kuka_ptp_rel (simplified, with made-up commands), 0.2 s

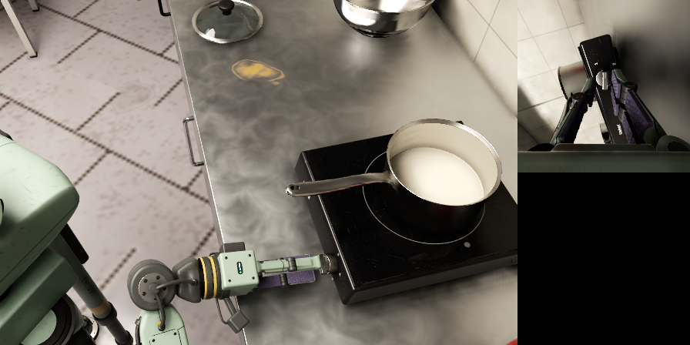R joints 17 83 -36 142 53 -99 -21, 566 292 947, 70 68 -22, -33 4 -94, 24. Torso joints 365. Camera 705 -58 1684, -33 51 -79, 85 52 -2

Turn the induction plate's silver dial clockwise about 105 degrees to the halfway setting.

PTP_REL {A1 3.20, A2 4.61, A3 3.28, A4 0.42, A5 6.36, A6 0.28, A7 3.20}
GRIP(56.0)
